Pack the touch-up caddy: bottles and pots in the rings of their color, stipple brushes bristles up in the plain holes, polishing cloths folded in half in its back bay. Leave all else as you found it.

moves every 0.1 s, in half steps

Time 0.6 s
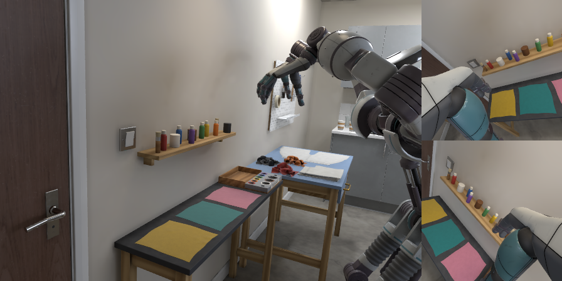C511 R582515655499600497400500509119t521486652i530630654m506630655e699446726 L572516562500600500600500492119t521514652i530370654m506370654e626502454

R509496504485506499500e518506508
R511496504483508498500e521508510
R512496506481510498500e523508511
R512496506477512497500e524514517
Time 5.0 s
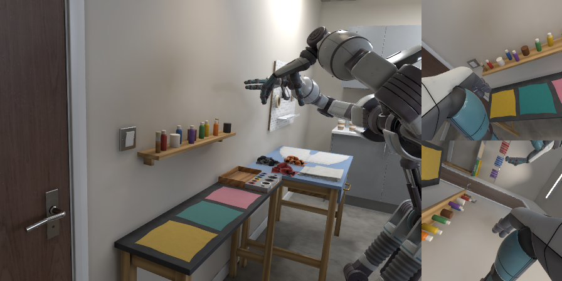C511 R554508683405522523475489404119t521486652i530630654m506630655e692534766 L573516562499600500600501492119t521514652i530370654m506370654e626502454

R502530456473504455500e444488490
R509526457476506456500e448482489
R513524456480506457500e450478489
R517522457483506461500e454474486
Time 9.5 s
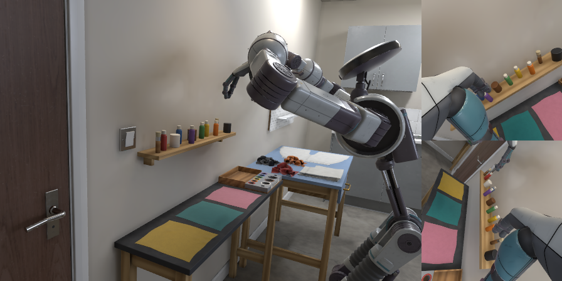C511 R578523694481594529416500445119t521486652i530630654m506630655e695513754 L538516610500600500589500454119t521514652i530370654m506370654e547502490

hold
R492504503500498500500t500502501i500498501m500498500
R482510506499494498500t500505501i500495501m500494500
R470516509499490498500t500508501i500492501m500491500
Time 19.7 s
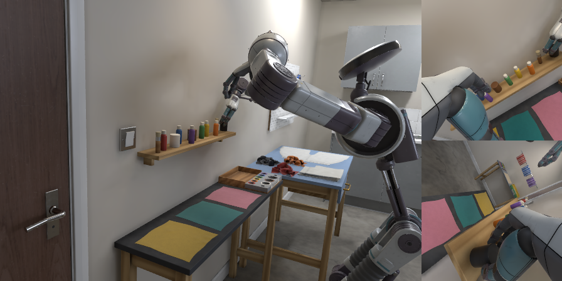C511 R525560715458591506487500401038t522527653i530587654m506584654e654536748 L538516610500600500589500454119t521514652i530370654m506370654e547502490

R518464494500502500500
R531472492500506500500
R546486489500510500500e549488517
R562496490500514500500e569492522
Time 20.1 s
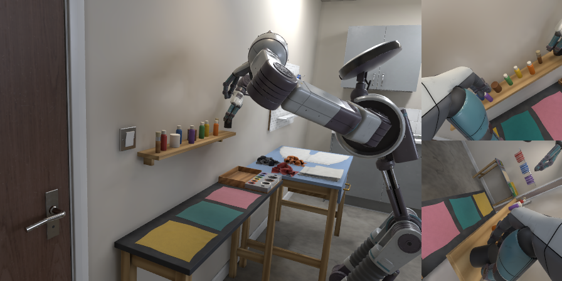C511 R532556714459591508481501402038t522527653i530587654m506584654e660534750 L538516610500600500589500454119t521514652i530370654m506370654e547502490

R575496488500516500500e583494524
R590504488499520498500e596500525
R597508488497524500500e607502522
R600520495497528500500e616502518
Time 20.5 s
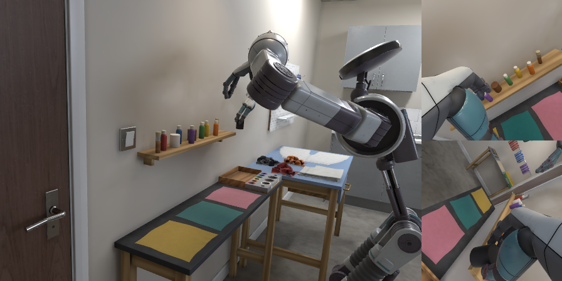C511 R550557711460591515466500406038t522527653i530587654m506584654e679533755 L538516610500600500589500454119t521514652i530370654m506370654e547502489

R598534504499530498500
R589550515499532498500
R577558526498532501500
R569568534498532501500
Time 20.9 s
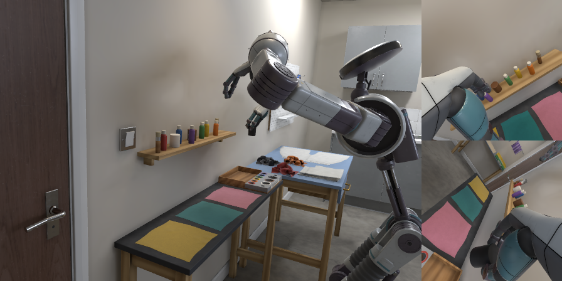C511 R568567715464590523445500417038t522527653i530587654m506584654e703535756 L539516610500600500589500454119t521514652i530370654m506370654e547502489

R564572538499532498500
R561572537499532498500
R561572537500534500500
R561572537500534500500
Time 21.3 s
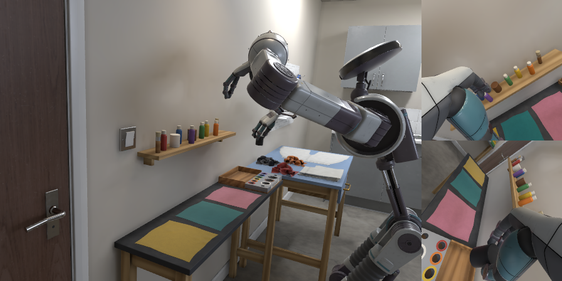C511 R582583724471591531426500432038t522527653i530587654m506584654e721538754 L538516610500600500589500454119t521514652i530370654m506370654e547502489

R561572537500534500500
R559572539500534500500
R559574539500534500500
R559572539500532500500
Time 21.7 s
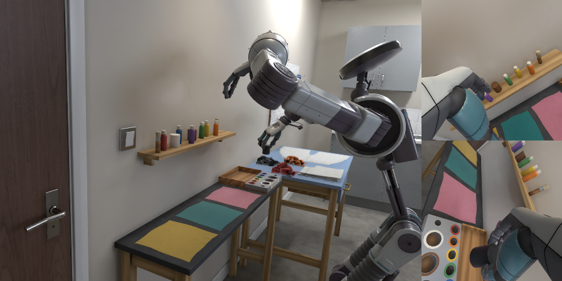C511 R594598732480591537412499452038t522527653i530587654m506584654e736538750 L539516610500600500589500454119t521514652i530370654m506370654e547502489

R558570537500530500500
R552568534500530500500
R546566531500526500500
R540568525500522500500
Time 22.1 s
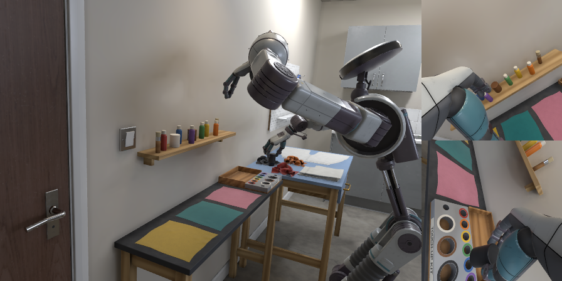C511 R605612739487591540404499471038t522527653i530587654m506584654e745537747 L539516610500600500589500454119t521514652i530370654m506370654e547502489

R532568521502518499500
R521568512500512497500
R510564507500506500500
R504558502
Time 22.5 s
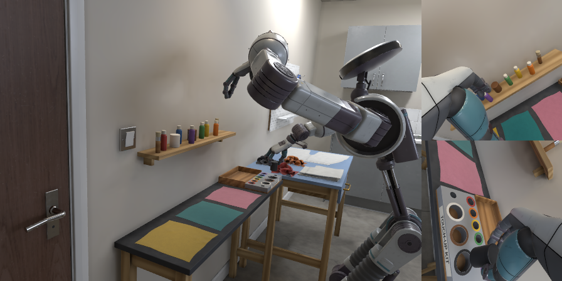C511 R609626741491591540402500478038t522527653i530587654m506584654e746538746 L539516610500600500589500454119t521514652i530370654m506370654e547502489

R503550500
R500536500
R500524500
R499512498
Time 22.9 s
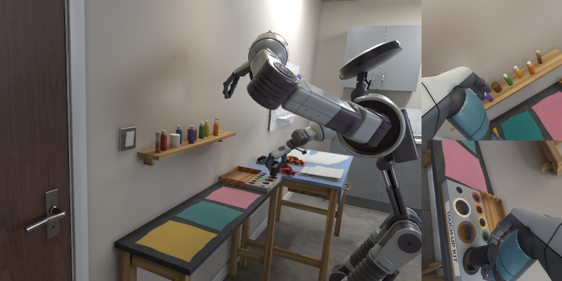C511 R609633742490591541402499478038t522527653i530587654m506584654e744540747 L539516610500600500589500454119t521514652i530370654m506370654e547502489

hold
hold
hold
R502504503
R503510508
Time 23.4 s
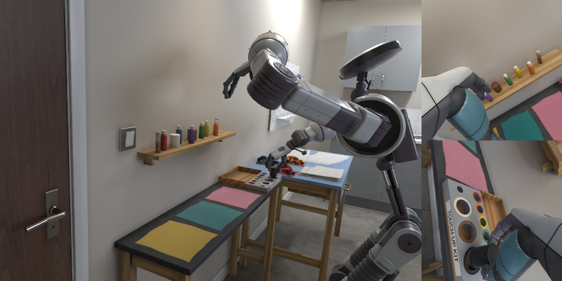C511 R610634742490591541402499478038t522527653i530587654m506584654e744540747 L539516610500600500589500454119t521514652i530370654m506370654e547502489

R503516508
R503514508
R501508504501500502500
hold
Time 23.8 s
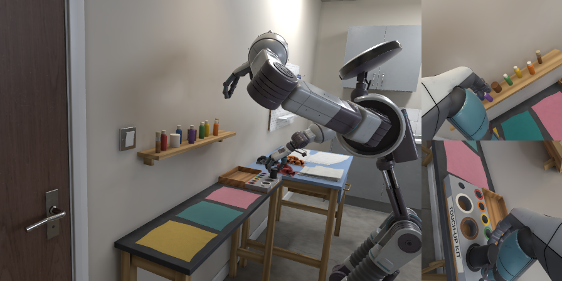C511 R610636743490591541402499478038t522527653i530587654m506584654e743541747 L539516610500600500589500454119t521514652i530370654m506370654e547502489

hold
hold
R500506500
R500512500
R500516500
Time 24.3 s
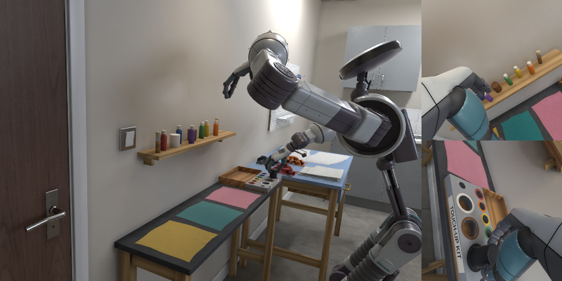C511 R610637743490591541402499478038t522527653i530587654m506584654e743541747 L539516610500600500589500454119t521514652i530370654m506370654e547502489

R500516500
R500516500
R500516500
R500514500
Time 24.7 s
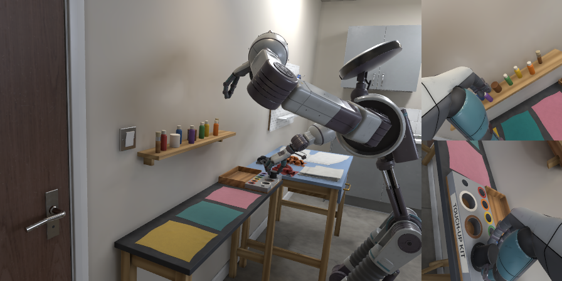C511 R610641743490591541402499478038t522527653i530587654m506584654e742542748 L539516610500600500589500454119t521514652i530370654m506370654e547502489

R500512500
R500508500
hold
hold
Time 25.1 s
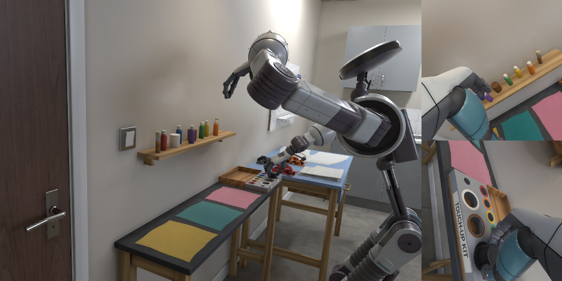C511 R610643743490591541402499478038t522527653i530587654m506584654e741543748 L539516610500600500589500454119t521514652i530370654m506370654e547502489

hold
Rt500506499i499496499m500498499 L497502500500502500500t500497501i500503501m500503500
Rt500501500i500499500m500499500 L493502497500506503500t500494501i500507501m500507500
Rt500499500i500501500m500501500 L488504494500512503500t500490501i500510501m500510500
L484506492500516503500t500489501i500510500m500511500
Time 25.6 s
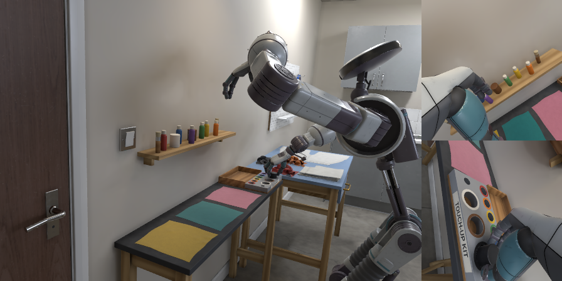C511 R610643743490591541402499478041t522526653i530588654m506585654e741543748 L537517609498600500586501449106t522505653i530380655m506378654e547503488

Rt500499500i500501500m500502500 L477510489501520504500t500489500i500509500m500511500
Ri500501500 L471510486500524507500t500490500i500510500m500511500
Rt500495500i500505500m500505500 L467514484499530508500t500490500i500510500m500511500
R500498500t500492500i500509500m500510500 L464514484499532508500t500490500i500510500m500511500
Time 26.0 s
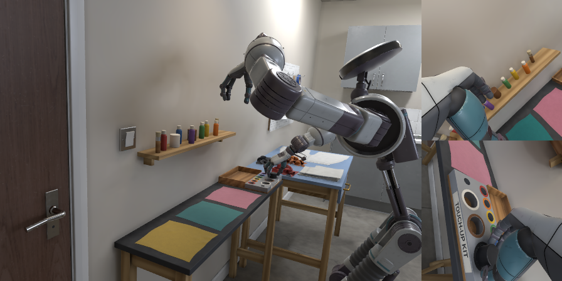C511 R610642743490591541402499478047t521523653i530592654m506589654e741542748 L531519607493600500575505434080t522493653i530392655m506392654e549508483

R500492500t500494500i500507500m500510500 L464516484499534508500t500489500i500510500m500511500
R500484500 L463514482499534508500t500490500i500509500m500505500
R500470500 L463514482500534507500t500498500i500504500m500505500e514526468
R500458500 L463514482501532509500t500498500i500503500m500503500e517522468
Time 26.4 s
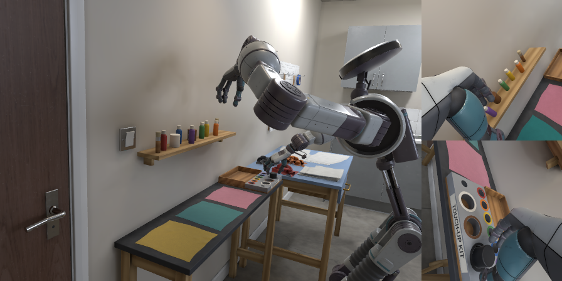C511 R610638743490591541402499478058t521518653i530597654m506597654e742541748 L523522603487599501556508418062t522484654i530401655m506401655e551515476

R497444500 L464514484500532510500t500502500i500501500m500501500
R498440497498496501500 L466516483499534508500t500494499i500506499m500501499
R493434497500492500500 L464514484499534508500t499500500i500501500m500501500
R489432495500488500500 L463516482499534508500t500498500i500501500
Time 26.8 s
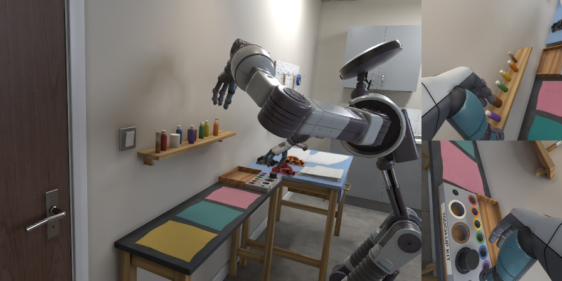C511 R609625742488591541403499474059t521518653i530597654m506597654e746538746 L515525600481598504534510407058t521482653i530404655m506402654e554519472

R484430492500484500500 L463516482499534508500i500498500
R481430491500482500500 L463514482500534507500t500499500
R477422489500478500500 L463514482500532507500
R476414487500476500500 L463516482499532508500
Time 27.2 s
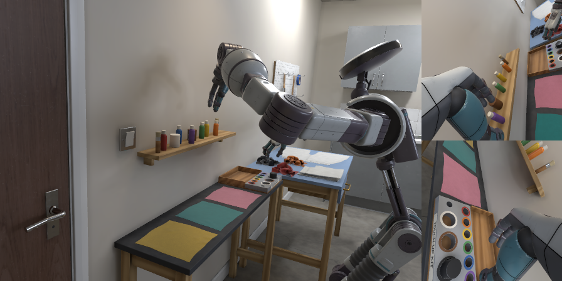C511 R605610740482590539408499461059t521518653i530597654m506597654e747536746 L507528597477597509510511401058t521481653i530403654m506403654e555524470

R474410487500474500500 L463516482497534510500e498506501
R472408485500472500500 L463516482499534508500
R472408485499472498500 L461514483499534508500
R472406485499472498500 L461516483499534508500
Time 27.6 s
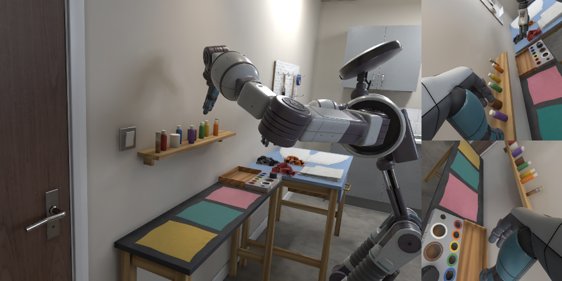C511 R599590737475590535418499443059t521518653i530597654m506597654e745536747 L499531594474595514485510402058t521481653i530403654m506403654e554526470

R472406488500474500500 L461514483499534508500
R472406488502474499500 L463516482499532508500
R474406487502472499500 L464514484497532510500
R472408485499472498500e450496519 L464516484497534510500
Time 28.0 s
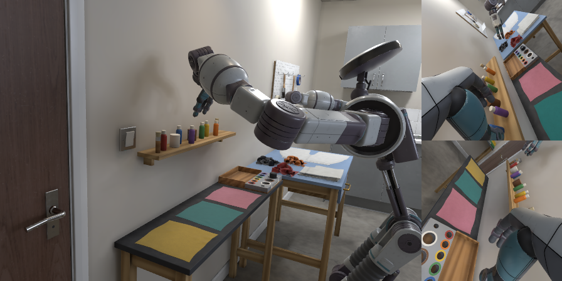C511 R593571733469590530431500428059t521518653i530597654m506597654e738536750 L491534590472594520462507408058t521481653i530403654m506403654e552528473

R472408488499474498500 L461514483499534508500
R472408488502474499500 L461516483499532508500
R474418487500476497500 L464516484499530508500
R477426489499478498500 L465514486497528507500e483498527
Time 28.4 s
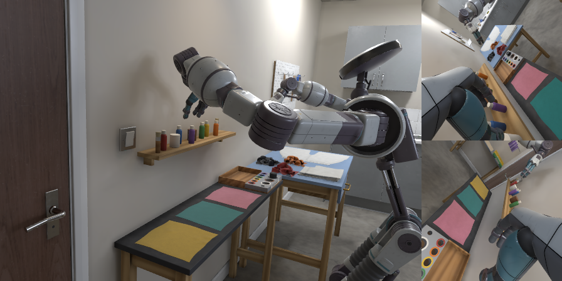C511 R588553731465591523445500417059t521518653i530597654m506597654e726535753 L483537587471592526441504419058t521481653i530403654m506403654e548530478

R481438491500482500500 L462518488497528507500e480498531
R487450495500486500500 L458526496497524507500e480502534
R490470497500492500500 L456538504497516507500
R493480497500494500500 L455540513498510504500
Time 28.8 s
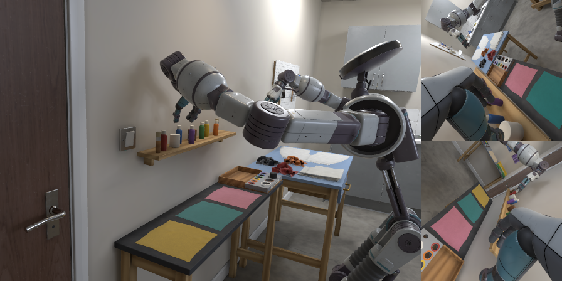C511 R585543729463591520453500412059t521518653i530597654m506597654e718534755 L475543587472591529429501429058t521481653i530403654m506403654e544531485

R496492498 L462540515
L467536516
L477526512
L486516508
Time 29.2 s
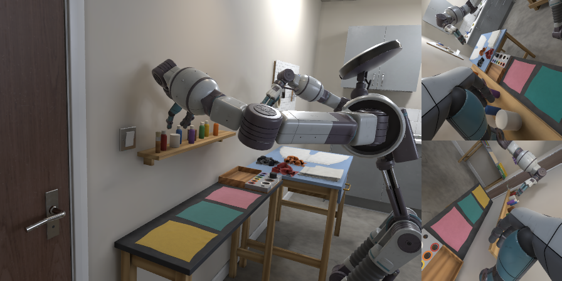C511 R585543729463591520454500411059t521518653i530597654m506597654e716534755 L468550590472592529428501430058t521481653i530403654m506403654e541533491

hold
L500502500
hold
hold
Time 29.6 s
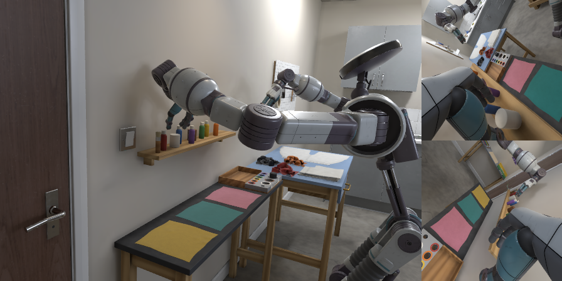C511 R585543729463591520453500411059t521518653i530597654m506597654e716534755 L468550590472591529428500430058t521481653i530403654m506403654e541534491

L500508503
L500514507
L500522510
L500526510e498506501
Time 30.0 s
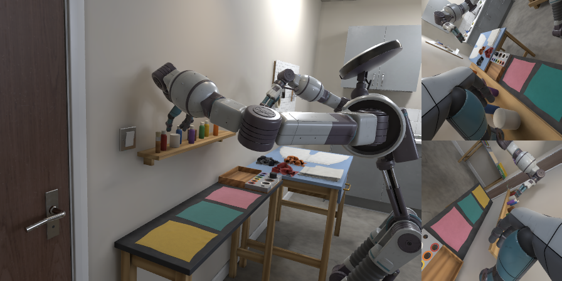C511 R585543729463591520453500411059t521518653i530597654m506597654e716534755 L468554591472591529428500430058t521481653i530403654m506403654e541535491

L500528510e502502496
L499526508e502504496
L499526506e500510500
L498526504
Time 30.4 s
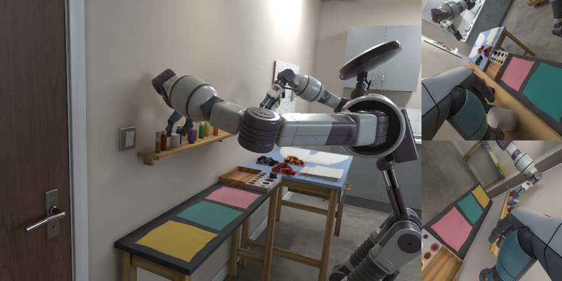C511 R585543729463591520453500411059t521518653i530597654m506597654e716534755 L468559593472591529428500430058t521481653i530403654m506403654e541536491

L498520501
L498518501
hold
hold
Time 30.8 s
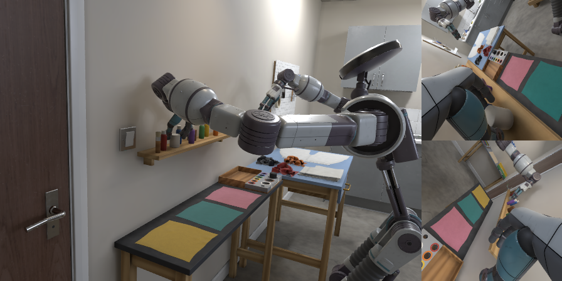C511 R585543729463591520453500411059t521518653i530597654m506597654e716534755 L468562593472591529428500430058t521481653i530403654m506403654e541538491

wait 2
Lt500498500i500501500m500502500
Lt500495500i500505500m500505500
hold
Lt500495500i500505500m500505500
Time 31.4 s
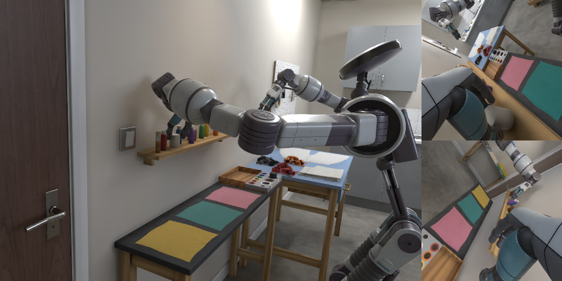C511 R585543729463591520453500411059t521518653i530597654m506597654e716534755 L468562593472591529428500430051t522478653i530407654m506407654e541538491

Lt500496500i500504500m500505500
Lt500496500i500504500m500505500
Lt500496500i500504500m500505500
Lt500496500i500504500m500505500
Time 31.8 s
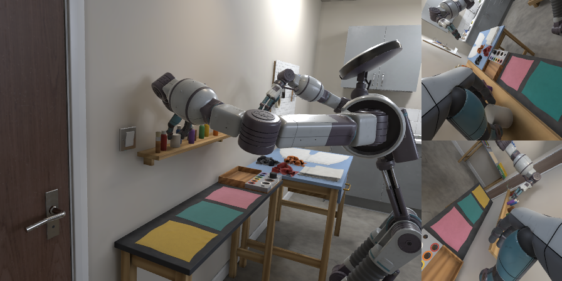C511 R585543729463591520453500411059t521518653i530597654m506597654e716534755 L468562593472591529428500430042t522474654i530412654m506412655e541538491

Lt499500500i500504500m499500500
Lt500496499i500501500m500501500
Lt500491498i500503499m500502499
Lt501486497i500506498m500504498
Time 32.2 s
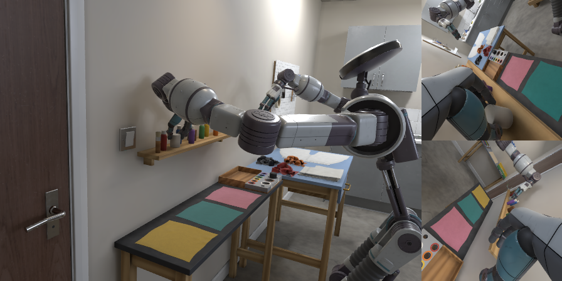C511 R585543729463591520453500411059t521518653i530597654m506597654e716534755 L468562593472591529428500430040t522473653i530413655m506413655e541538491

Lt501488498
Lt501488498i500508499m500505499
hold
hold
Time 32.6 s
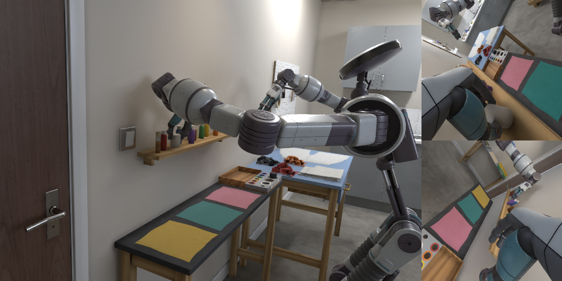C511 R585543729463591520453500411059t521518653i530597654m506597654e716534755 L468562593472591529428500430038t522472653i530413655m505414654e541538491

hold
L502492499
L505482497
L509470496
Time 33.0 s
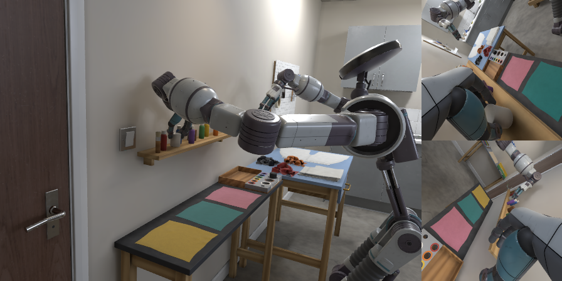C511 R585543729463591520453500411059t521518653i530597654m506597654e716534755 L468560593472591529428500430038t522472653i530413655m505414655e541537491

L519464496
L533470498500498500500
L544482500500494500500
L560492501500492500500e523496457
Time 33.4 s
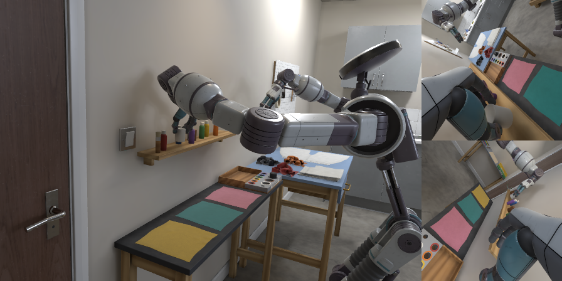C511 R585543729463591520454500411059t521518653i530597654m506597654e716534755 L474555593471591528430500429038t522472653i530413655m505414655e543536487

L574496504500492500500e528496450
L587500509502490499500e534498444
L598504516502488499500e535500446
L599512528502486499500e529502457
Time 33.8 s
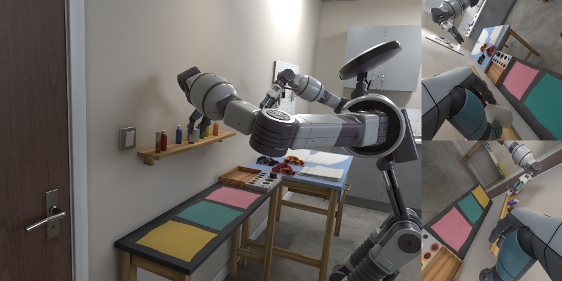C511 R585543729463591520454500411059t521518653i530597654m506597654e716534755 L491555594469591526436500423038t522472653i530413655m505414655e549535476

L595514540502486499500e522500469
L585526554502484499500
L576530566502482499500
L568536574500482497500
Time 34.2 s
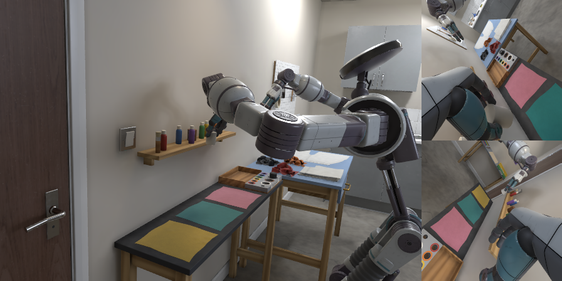C511 R585543729463591520453500411059t521518653i530597654m506597654e716534755 L509560604465591522445500416038t522472653i530413655m506414655e552536472

L564536580502484499500e481500526
L562538581502484499500
L562536581502482499500
L562536581500482500500
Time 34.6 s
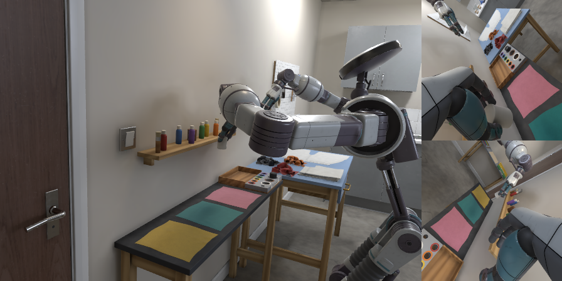C511 R585543729463591520453500411059t521518653i530597654m506597654e716534755 L522567620464592518457500410038t522472653i530413655m506414655e547536480

L562538581501482502500
L561538582503482500500e466504563
L561538579503482500500e466504569
L561536579501482502500e464508580
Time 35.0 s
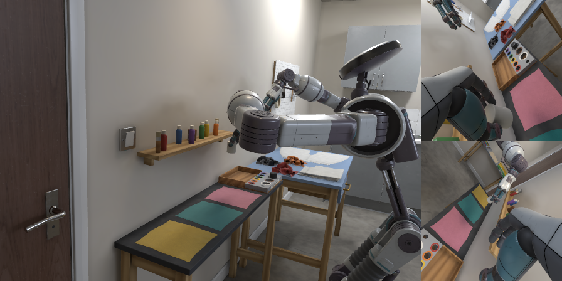C511 R585543729463591520453500411059t521518653i530597654m506597654e716534755 L535575636462591513469501405038t522472653i530413655m506414655e540537493

L562538581500482500500e463516590
L561536582500482500500e465518596
L560538580501482502500e470522603
L561538579501482502500e473526607
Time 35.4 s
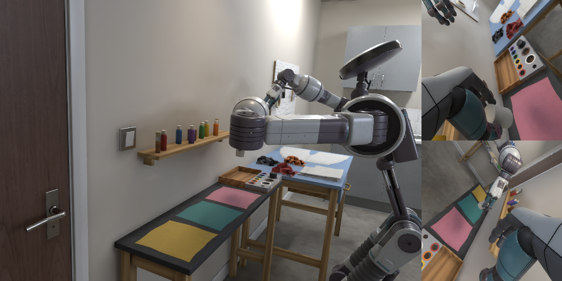C511 R585543729463591520453500411059t521518653i530597654m506597654e716534755 L548583652460591508482500402038t522472653i530413655m506414655e533541513

L562536581501482502500e478526614
L562538581500482500500e484528622
L561538582501482502500e491530625
L560538580501482502500e498532624
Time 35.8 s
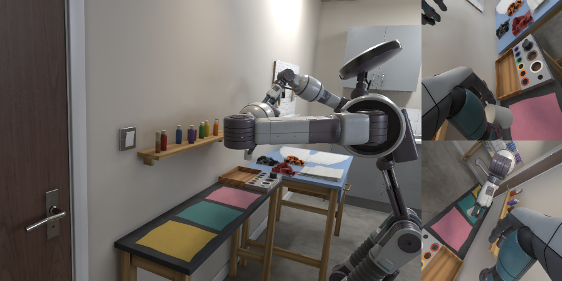C511 R585543729463591520453500412059t521518653i530597654m506597654e716534755 L560591668460591502495501400038t522472653i530413655m506414655e530546538

L561536579501482502500e505530624
L561536579500482500500e512530624
L561538579500482500500e519530624
L560538580501482502500e525530622
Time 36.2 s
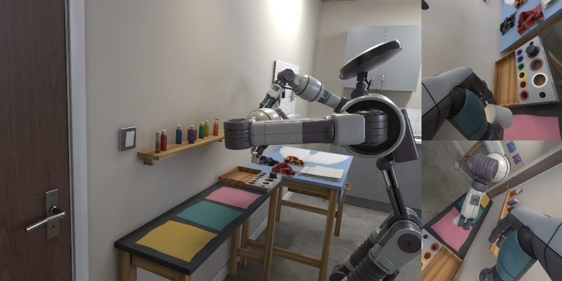C511 R585543729463591520453500412059t521518653i530597654m506597654e716534755 L573598684460592497509500400038t522472653i530413655m506414655e533553564

L561538579501484502500e533530619
L560538577501484502500e540530614
L558536574501484502500e544528606
L553540568500484500500e546528595
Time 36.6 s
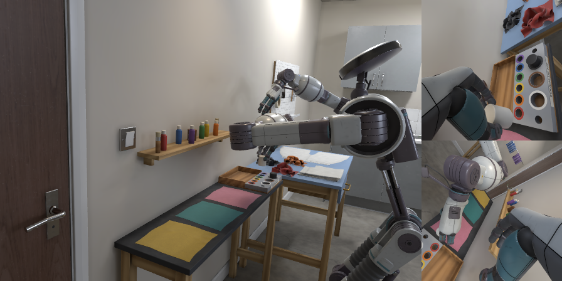C511 R585543729463591520453500412059t521518653i530597654m506597654e716534755 L586606700460591492521501402038t522472653i530413655m506414655e541558587

L547548560500486500500e545532581
R500500500 L535556546501490502500e537534559
L525562531501494502500e529536538
L512564516e519536516
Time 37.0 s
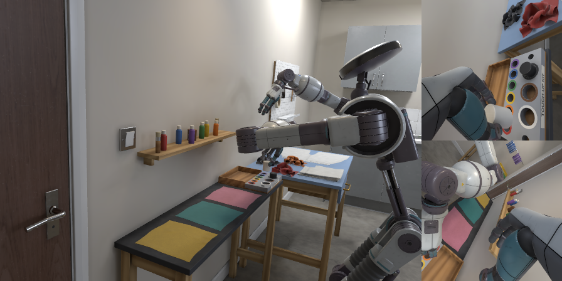C511 R585543729463591520453500411059t521518653i530597654m506597654e716534755 L594618710461591489529501404038t522472653i530413655m506414655e549565601

L505560507502498499500e512532504
L503558500
L500550500
L500538500
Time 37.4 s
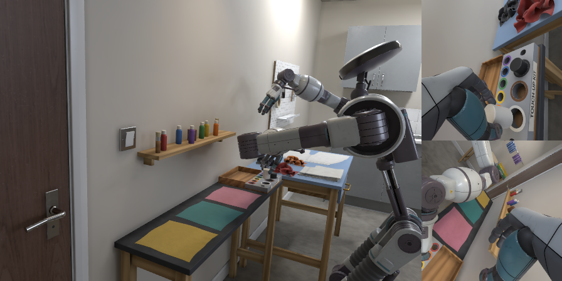C511 R585543729463591520453500411059t521518653i530597654m506597654e716534755 L594629711461591489530501405038t522472653i530413655m506414655e551572601

L500526500
hold
hold
hold
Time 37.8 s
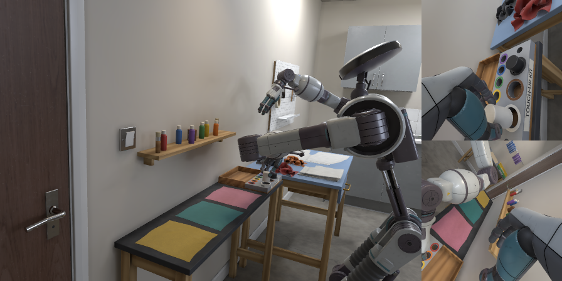C511 R585543729463591520453500411059t521518653i530597654m506597654e716534755 L594633711461592489530501405038t522472653i530413655m506414655e552574600

hold
L500506500
L503512500503500500500
L503516500
L501514502502500499500
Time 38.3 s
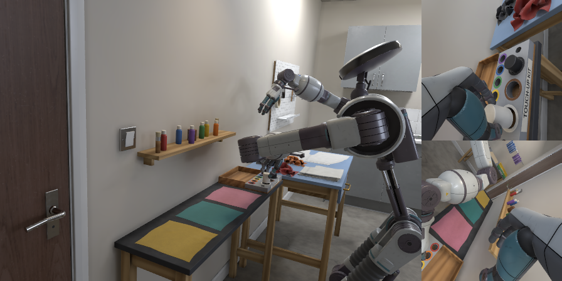C511 R585543729463591520453500411059t521518653i530597654m506597654e716534755 L595635711461592490530502405038t522472653i530413655m506414655e552576600

L500512503502500499500
L500510500e500500500
L500512500
L500514500
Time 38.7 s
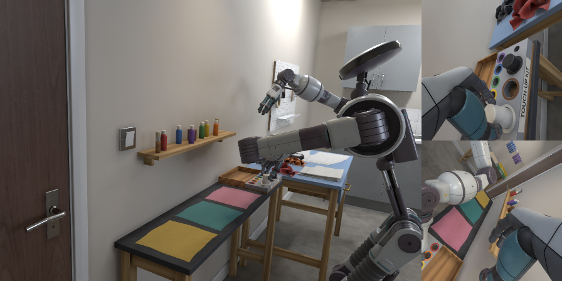C511 R585543729463591520453500411059t521518653i530597654m506597654e716534755 L595637711462592491530503405038t522472653i530413655m506414655e552576600

L500518500
L500518500
L500518500
L502514499
